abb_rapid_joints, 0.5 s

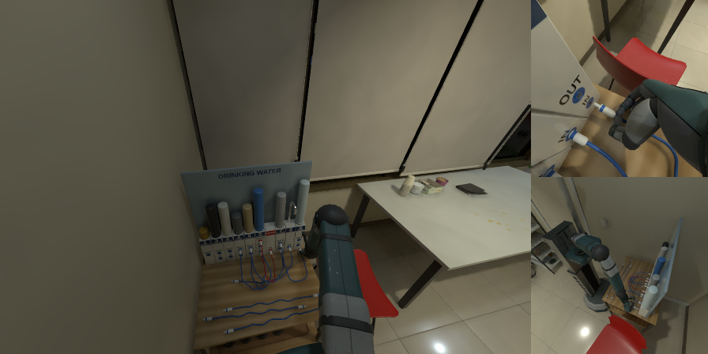R joints 20 69 94 -7 83, 608 -166 831, 44 47 -76, 4 -86 -51, 0, tips 18 35 106, 19 51 108, 7 45 63. Torso joints 802. Camera 28 156 1775, 83 -16 -54, -19 -98 0
MoveAbsJ [20.4,69.3,94.0,-6.8,82.7], vmax, fine, tool0;
g_MoveTo 0.0;
Set_thumb [17.9,35.3,106.5];
Set_index [19.1,51.1,108.4];
Set_middle [6.6,45.1,62.5];
Set_torso [802.1];

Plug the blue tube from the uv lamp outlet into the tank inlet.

MoveAbsJ [20.5,69.7,89.7,1.7,79.0], vmax, fine, tool0;
g_MoveTo 0.3;
Set_thumb [18.8,43.0,102.4];
Set_index [21.1,43.1,103.3];
Set_middle [6.6,45.2,62.5];
